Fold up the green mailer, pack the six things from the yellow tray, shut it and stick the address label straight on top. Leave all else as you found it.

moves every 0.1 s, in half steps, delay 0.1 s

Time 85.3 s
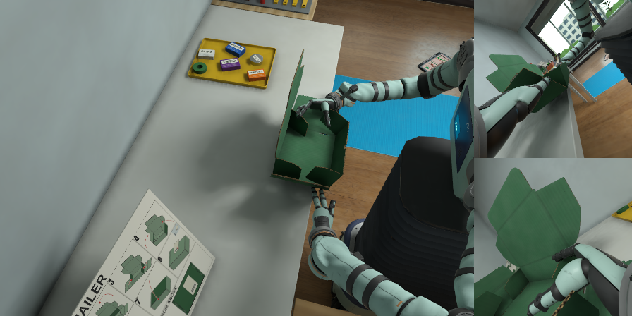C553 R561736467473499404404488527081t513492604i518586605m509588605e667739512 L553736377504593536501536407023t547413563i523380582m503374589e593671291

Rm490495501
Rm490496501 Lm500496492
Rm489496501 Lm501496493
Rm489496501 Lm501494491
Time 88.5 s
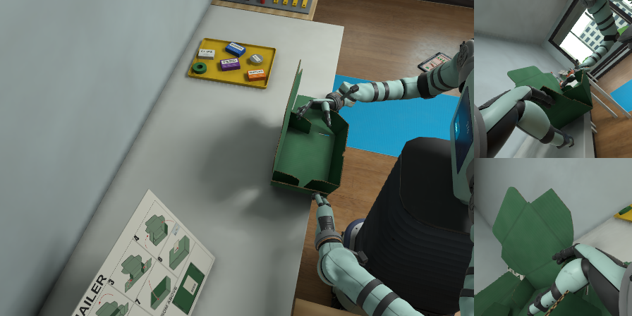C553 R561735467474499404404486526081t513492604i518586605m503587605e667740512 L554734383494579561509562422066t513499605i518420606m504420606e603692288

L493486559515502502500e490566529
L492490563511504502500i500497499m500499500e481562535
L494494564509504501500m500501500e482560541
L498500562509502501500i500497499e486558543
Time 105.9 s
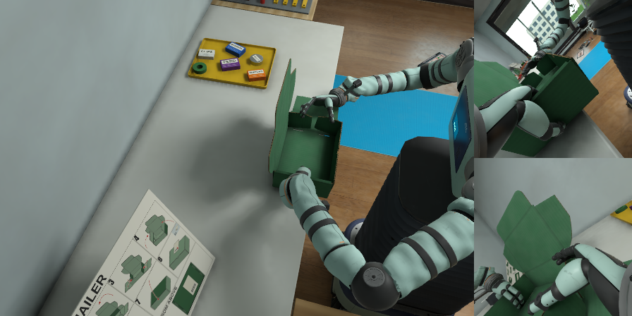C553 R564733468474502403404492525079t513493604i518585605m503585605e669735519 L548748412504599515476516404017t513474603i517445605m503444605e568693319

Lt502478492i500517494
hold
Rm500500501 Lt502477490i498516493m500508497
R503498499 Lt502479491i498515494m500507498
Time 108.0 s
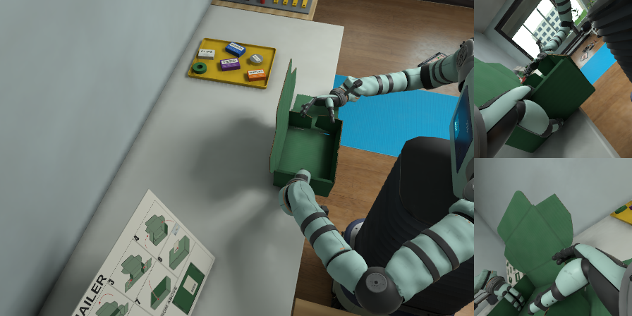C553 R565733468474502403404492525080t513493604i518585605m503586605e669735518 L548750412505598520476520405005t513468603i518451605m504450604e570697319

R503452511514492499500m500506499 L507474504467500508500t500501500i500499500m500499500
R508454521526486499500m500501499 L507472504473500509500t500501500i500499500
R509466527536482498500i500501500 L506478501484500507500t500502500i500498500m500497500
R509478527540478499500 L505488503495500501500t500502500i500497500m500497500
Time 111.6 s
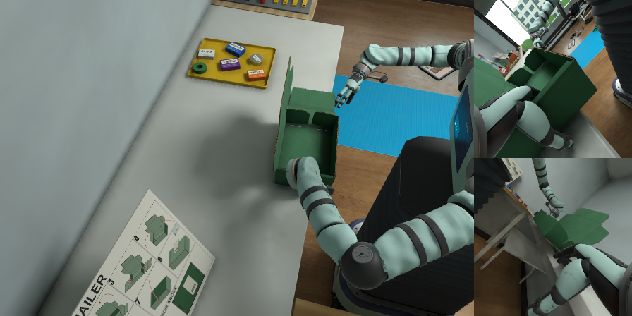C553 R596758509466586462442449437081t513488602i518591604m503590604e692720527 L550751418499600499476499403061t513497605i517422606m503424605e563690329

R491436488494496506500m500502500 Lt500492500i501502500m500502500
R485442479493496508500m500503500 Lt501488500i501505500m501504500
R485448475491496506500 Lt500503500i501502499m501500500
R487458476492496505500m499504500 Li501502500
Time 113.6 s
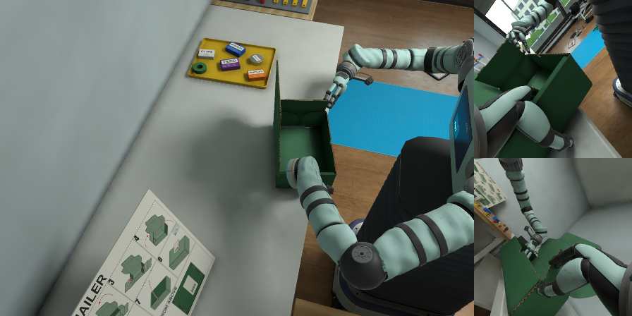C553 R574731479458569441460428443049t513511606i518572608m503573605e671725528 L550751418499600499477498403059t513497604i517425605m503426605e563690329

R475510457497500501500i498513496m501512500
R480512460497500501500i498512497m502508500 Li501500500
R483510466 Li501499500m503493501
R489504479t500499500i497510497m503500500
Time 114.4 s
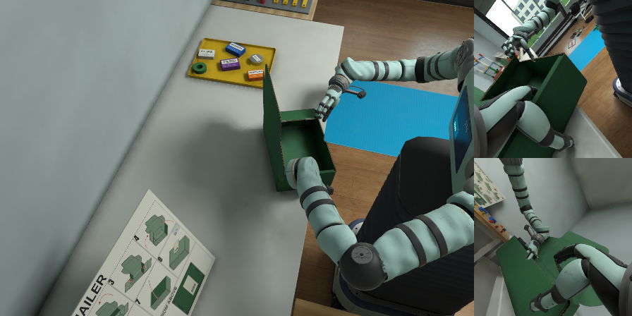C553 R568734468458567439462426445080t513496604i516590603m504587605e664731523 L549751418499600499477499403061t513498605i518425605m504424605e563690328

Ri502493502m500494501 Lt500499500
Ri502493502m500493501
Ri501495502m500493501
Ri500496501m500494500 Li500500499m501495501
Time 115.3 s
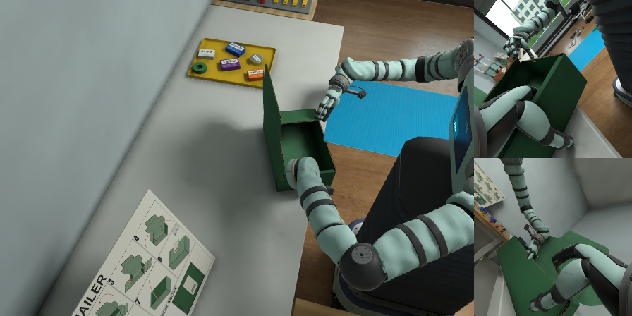C553 R568734468458567439462426445072t513496604i518582606m504580605e664731523 L550751418499600499476499403060t513497605i518425605m504424605e563690328

R516496496500506500500m500499500e520496502 Lt500501499m501495501
R523494493500508500500i499500500m500500501e529498502
R529494492500510500500i500502499e537498501
R534492490500512500500e541496502 Lm500495502
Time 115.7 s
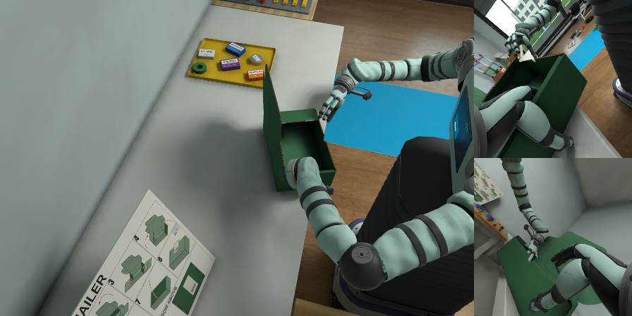C553 R573734467454567442458426448072t513496604i517581606m503581606e670730523 L550751418499600499476499403061t513497604i518425605m504424605e563690328

R537490490499512502500m500501499e543494503
R534490490499512502500e541492502
R533490492500512500500e539490501 Lt500499501
R529488499500510500500m500501500 Lm501495502
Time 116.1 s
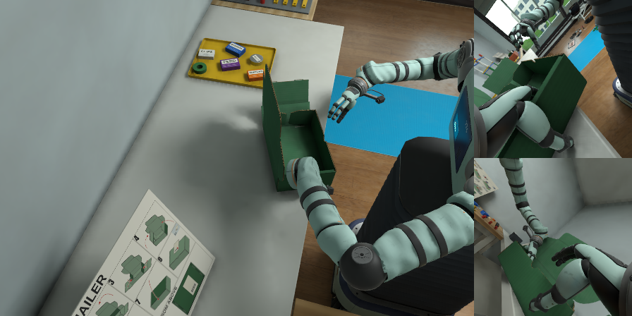C553 R579732466449567446454426452073t513496604i518582605m503582605e678729524 L550751418499600499476499403061t513498604i518425605m503424605e563690328

R525488508500506500500
R519486526
R515486542
R515490553
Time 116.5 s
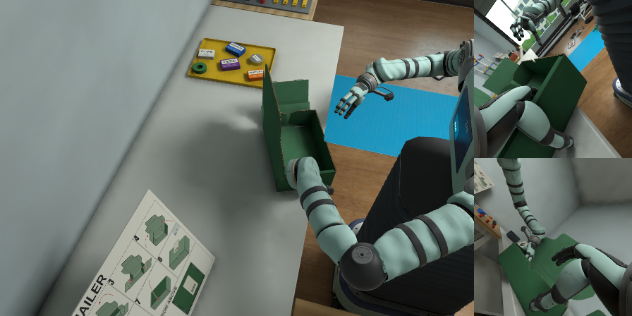C553 R584729470447567448452426453074t513496604i518582605m503582605e685726525 L550751418499600499476499403060t513497605i518425605m503424605e563690328

R517496561
R515506563
R514512562 Lt500500499
R514518558
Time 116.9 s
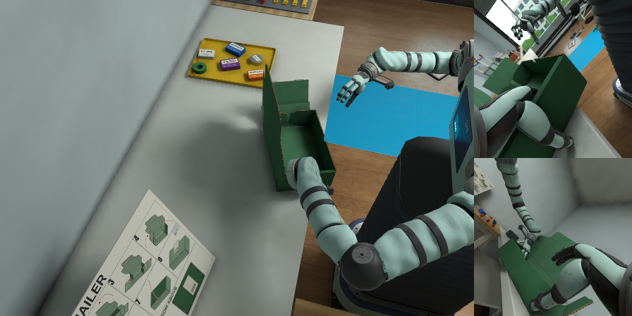C553 R587730483447567448452426453074t513496604i518582605m503582605e691725523 L550751418499600499476499403060t513497605i518425605m503424605e563690328

R514522550
R510520541 Lm501495501
R509512531
R506506518
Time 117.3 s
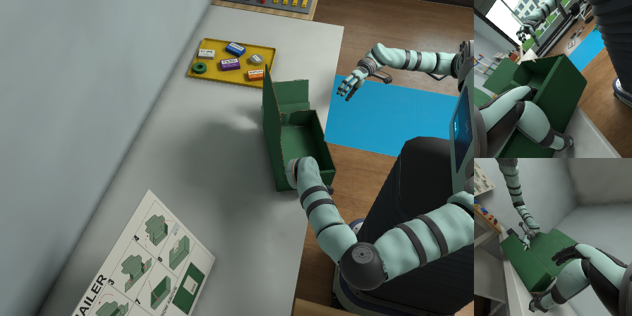C553 R590734494446566448452425453074t513496604i518582605m503582605e694725521 L550751418499600499476499403060t513497604i518425605m503424605e563690328

hold
Lt500500501
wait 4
R498498499
hold
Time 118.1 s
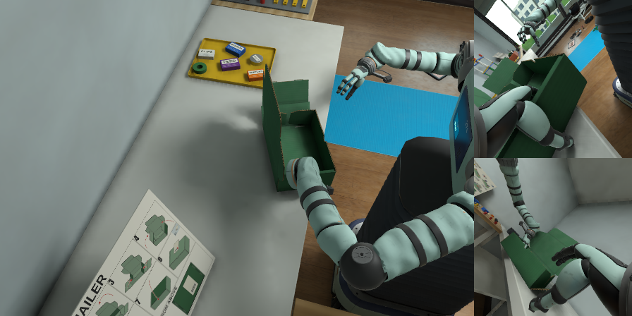C553 R590735495447567448452426453074t513496604i518582605m503582605e695725521 L550751418499600499476499403060t513497605i518425605m503424605e563690328

hold
hold
R482498515501494498500 Lm501496502
R460496532505486496500 Lt499500500
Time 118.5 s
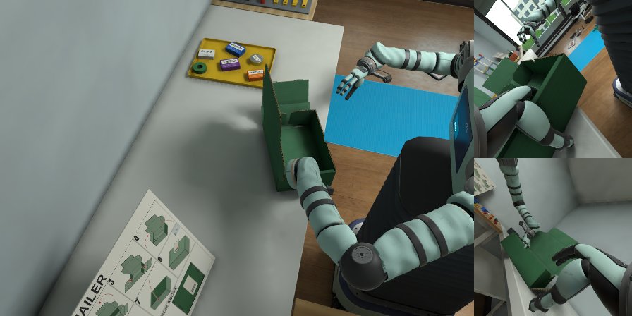C553 R590735495447567448452426453074t513496604i518582605m503582605e694725521 L550751418499600499476499403060t513497605i518425605m503424605e563690328

R440496548508478495500
R427494559509472494500e379484541
R418492558509470494500e361488525
R414492549509470494500e349490507
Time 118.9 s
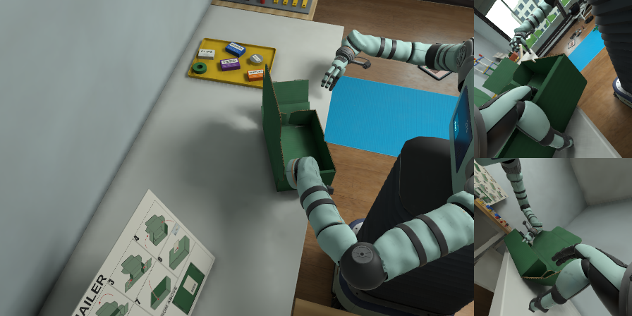C553 R574735508462572442461430440074t513496604i518582605m503582605e667722531 L550751418499600499476499403060t512497605i518425605m504425605e563690328

R413494532508472495500e348486492 Lt500500499
R410496513509474496500e349476476
R412498498508474498500e350466463 Lm501495502
R419496484505476499500e358456453
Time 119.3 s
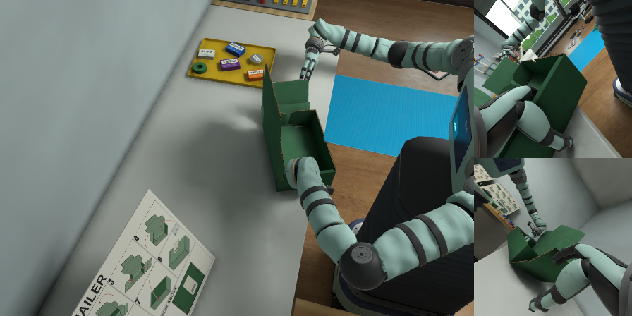C553 R557734512475575439472434430074t513496604i518583605m503582605e642719528 L550751418499600499476499403060t512497604i518425605m504425605e563690328

R444494461504482498500e405472456 Lt501501500
R471492443503488499500e457498467
R491488438499492502500
R500484439493496503500
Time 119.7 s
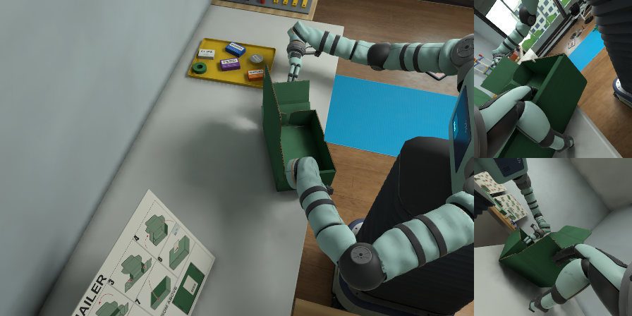C553 R547733503484576437481435427074t513496604i518582605m503582605e621714519 L550751418499600499476499403060t513497604i518425605m504424605e563690328

R505488438490498501500 Lt500500501
R505492438489498503500
R505496438489498503500i500500501
R506502440490500501500 Lt500499500
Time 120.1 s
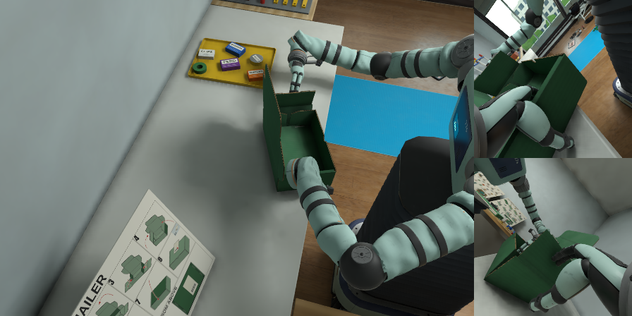C553 R547731490484571431484430431073t513496604i518582605m503582605e623721515 L550751418499600499476499403061t513498605i518425605m504424605e563690328

R504508447493500500500
R505510454495500501500
R506512459 Lm500495501
R505512465 Lt499499500
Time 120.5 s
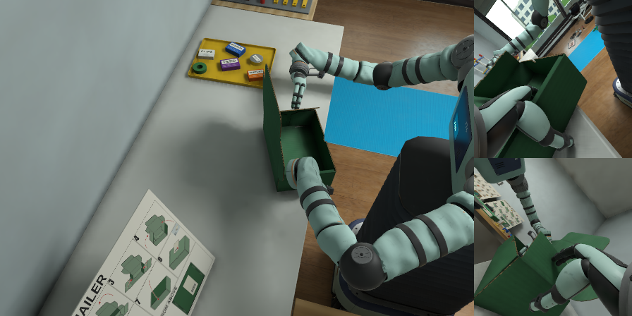C553 R548733478483568428484426434073t513496604i518582606m503582605e626727510 L550751418499600499476499403060t513497605i518425605m504424605e563690328

R502506480i500500499
hold
Lm501495501
R501498498i501501500
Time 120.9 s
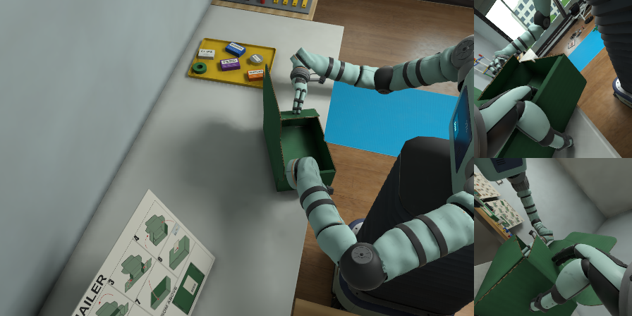C553 R549735475483567428485426435073t513496604i517582605m503582605e627730508 L550751418499600499476499403060t512496605i518425605m503424605e563690328

R499500497503498499500t500504500i501496500m500497500
R494512487519490495500t500506500i501494500m500495500 Lt500500499
R489522479536482494500i500494500
R489522484539484493500t500505500i500493500m500495500 Lt500501500m501496502
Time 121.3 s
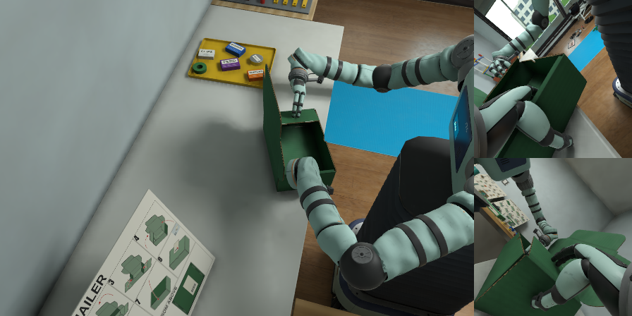C553 R548737473488574434487433427066t513500604i518579605m503579605e625728508 L550751418499600499476499403059t512496604i518425605m503424605e563690328

R491518492534488495500t500506500i499499500m501500500
R495516497530488497500t500502500i500498500m500499500
R497516498529490499500t500507500i500495500m500498500
R495516497531490500500t500507500i500493500m500496500
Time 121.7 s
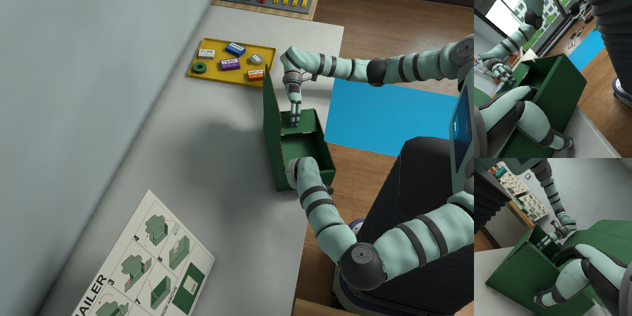C553 R546742472497590456494456411059t513505604i518575605m504577605e617721509 L550751418499600499476499403061t512497604i518424605m503424605e563690328

R498516496531490500500t500507500m500496500
R497516498527490498500t500506500i500493500m500495500 Lt501499500
R497514498524490498500t500505500i500493500m500495500
R496514500523490500500t500505500
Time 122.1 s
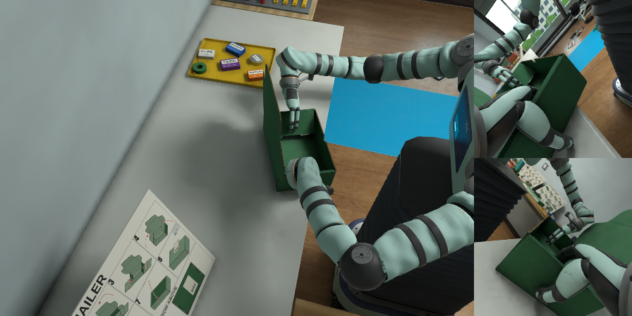C553 R545746472501597475501475403046t513512604i518569605m504572605e613718508 L550751418499600499476499403060t513497604i518424605m503424605e563690328

R496512502521490501500t500505499i500495500m500496500
R496510502516490500500t500505499i500495500m500496500
R498508503515492502500t500506499i500494500m500496500
R498506503512494503500t500506500i500493500m500496500
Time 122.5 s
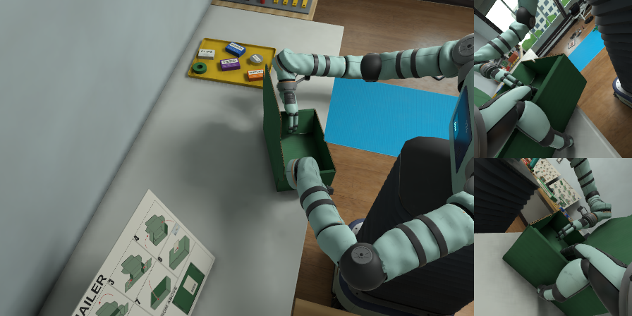C553 R544749473501599487508487401038t513516604i518566605m504568605e611716507 L550751418499600499476499403060t513497604i518424605m503424605e563690328

R500504504509496501500t500507500i499492500m500496500
R501500505t500507499i499492499m500496499 Lm501497502
R501498505t500509498i500492499m500495499
R500496507497500501500t500510498i500491498m500495499
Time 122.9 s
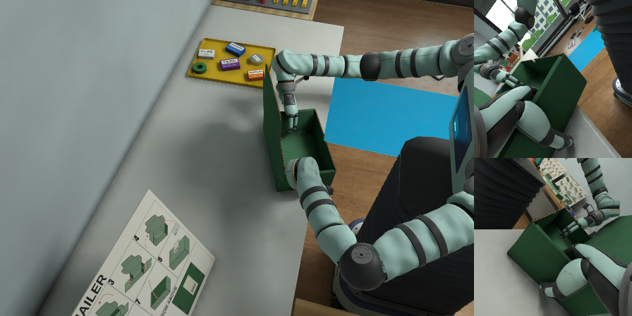C553 R544749474501600492510492401028t513522604i517561605m504564604e610714506 L550751418499600499476499403060t513497604i518424605m503424605e563690328

R499496509495500501500i500490498m500495500
R499494509493500500500t500510498i499488498m500495500
R499492509491500499500t500510497i499487497m500494499
R499492509t500512496i499485496m500493498
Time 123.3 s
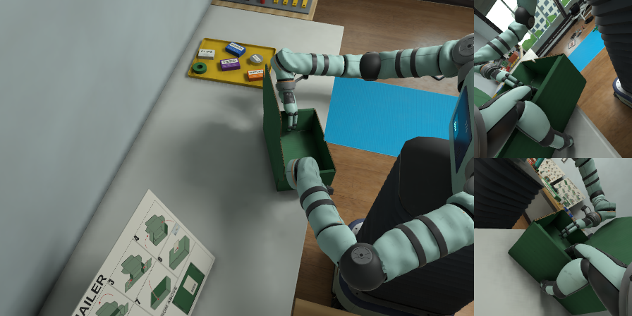C553 R544749475501599488511488401024t513525603i518560605m504562605e610714507 L550751418499600499476499403060t513497604i518424605m503423605e563690328

R500492507496500500500t501513496i500484496m500492498
R501492505496500500500t501514496 Lm501500501
R502492504496500500500t501515496i500484496m500492498 Lm501502501
R501492505489500498500t502516495i499484495 Lm501503501
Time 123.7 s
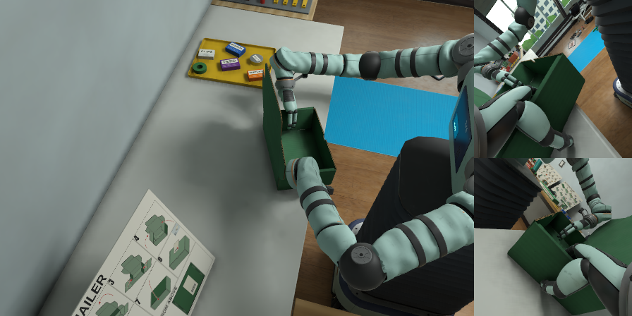C553 R544749476502599485511484402022t513525603i518559605m503560605e610714507 L550751418499600499476499403062t513497604i518424605m503420605e563690328

R499494506482500499500t502517494i499483494 Lm501504501
R500494504479502499500t502519493i499482494m500491497 Lt500501500m501505502
R501494503481502500500 Lm501505502
R502494501488500500500t502519493i500483494m500492497 Lm501506502
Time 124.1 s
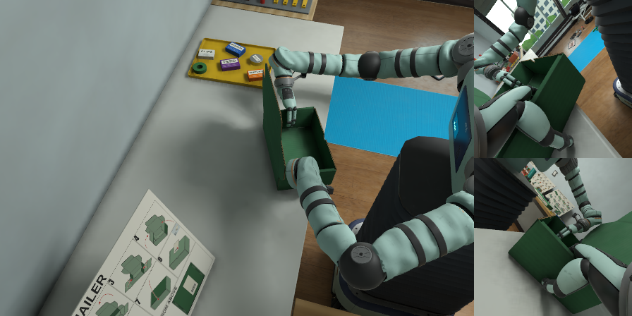C553 R544749477503596473510472404014t513529603i517554604m503556604e609714507 L550751418499600499476499403061t513497604i518424605m504421605e563690328

Rt502520492i500484494
Rt502522491i499484494m500494498 Lm501506501
Rt502524490i499484494m501494498 Lm501507501
Rt503525489
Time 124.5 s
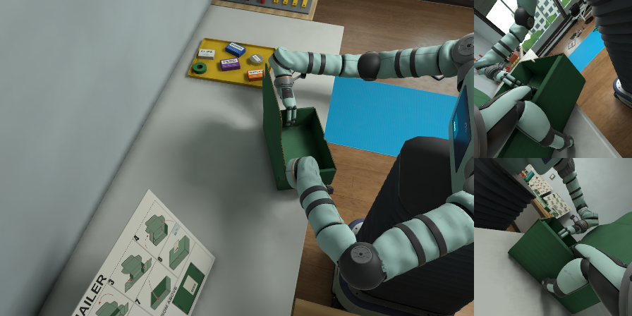C553 R544749477503595470510470405009t513529603i517550604m503552603e609714506 L550751418499600499476499403061t513497604i518424605m504422605e563690328

Rt503525488i499484493m501495498 Lm501507501
R504492498t503526488m500495498 Lm500508501
R504490498t503527487i498484493m500495498
Rt504528486i500484492 Lm500508501
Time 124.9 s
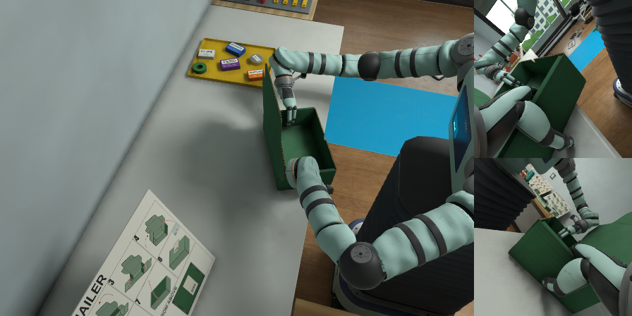C553 R544748477503596471510471405007t513529603i516548604m504550603e610714507 L550751418499600499476499403061t513497604i518424605m503424605e563690328

hold
Rt504530484i500484492m500495498
Lm501507502
Rt505531483i502483492
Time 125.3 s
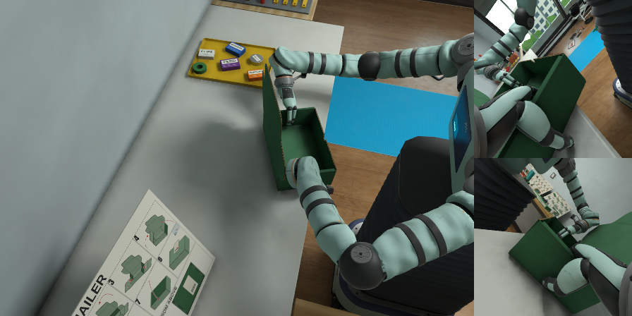C553 R544748477503596472510471405005t512530603i514547603m504548603e610714507 L550751418499600499476499403060t513497604i518424605m503424605e563690328

Rt505534481i502481491m500494498 Lm501507502
Rt505535480
R501498498500498500500t504529486i501484493m500496499 L502504492496496500500t500495500i500506500m500507500
R500508500509496501500t502523490i499489495m500498499 L505490491497488501500m500505500
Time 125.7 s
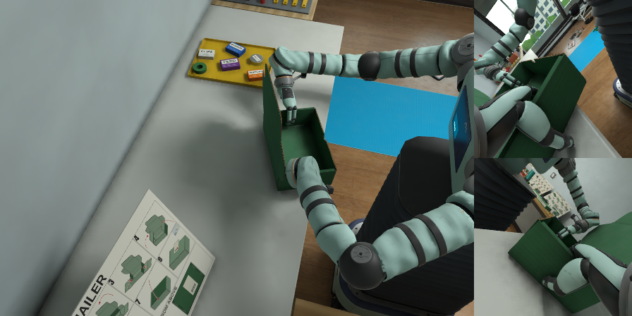C553 R544749476502596473510473404004t513530603i517546604m504548603e609714506 L550750418499600499477499403059t513497604i518425605m504424606e563690328

R500512500511496502500t502518493i500491496m500499499 L508482491503474499500t500495500i500506500
R503512499504498500500t501514495i502491497 L510484492507460500500t500495500i500505500m500505499
R505514499t500511496i501492497m500499499 L510492495510456499500t500495500i500505500m500505500
R504516500t500510497i500493498m500499500 L509494496510464499500t500495500i500505500m500505500
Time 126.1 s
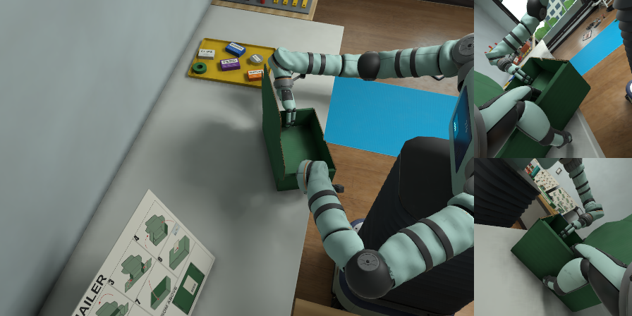C553 R543750477502598478512478403005t513532603i518548604m504550603e609713506 L551748417499600503499503400047t513491604i518432605m504431605e564688324

R503516499t500508498i500494498 L505494496507476500500t500496500i500505500m500505500e507498485
Rt500507498m500499500 L504496498503486499500t500496500i500505500m500505500
Rt501506498 Lt500496500i500505500m500505500
Ri499495498 L500498500500498500500t500496500i500505500m500505500
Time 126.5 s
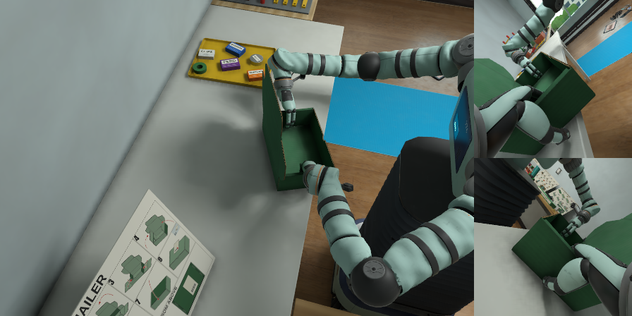C553 R543750477502597478512478403005t512531603i518549605m504550604e608714506 L552748416499600507516507401036t513486604i518438605m504437605e566688320

Lt500496500i500505500m500505500
R505512499t500506499 Lt500496500i500505500m500505500
Lt500496500i500505500m500505500
Rt501506499 Lt500496500i500505500m500505500
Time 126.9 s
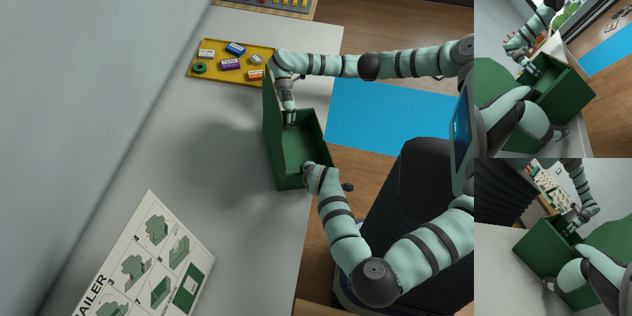C553 R543750477502597478512478403006t512531603i517548604m504550604e609714506 L552748416499600507516507402026t513482604i518444605m504443605e566688320

L502498501t499496500i500505500m500505500
Lt499495500i500505500m500505500
Lt500495500i500505500m500505500
Lt500495500i500505500m500505500
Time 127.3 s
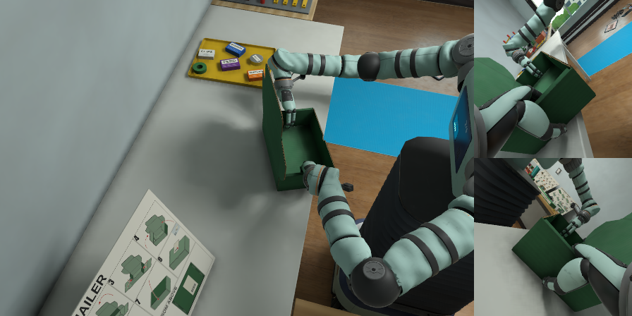C553 R543750477502597478512478403006t512531604i517548604m504550604e609714506 L552748416499600507516507402015t512477605i518450605m504449605e566688320

Lt500495500m500505500
Lt500495500i500500499m500500499
Lt500495500
Lt500495500i500499500
